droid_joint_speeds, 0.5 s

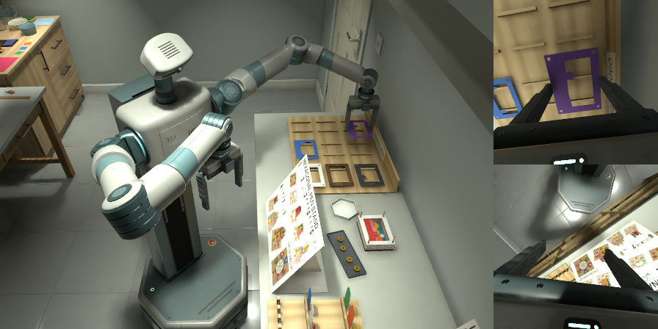R joints 112 22 -83 132 -64 88 -70, 359 -44 336, 0 0 -100, 0 100 0, 128. L joints 53 99 -73 76 100 -72 -69, 332 832 105, 0 0 -100, 71 71 0, 104. Torso joints 740. Base. Camera 1036 -586 1227, -54 52 -67, 71 71 -3

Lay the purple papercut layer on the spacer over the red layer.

[0.00, 0.00, 0.00, 0.00, 0.00, 0.00, 0.00, 0.00, 0.04, -0.25, 0.20, 0.32, -0.27, -0.19, 0.59, 0.22, 0.000, 0.000, 0.000, 0.000]
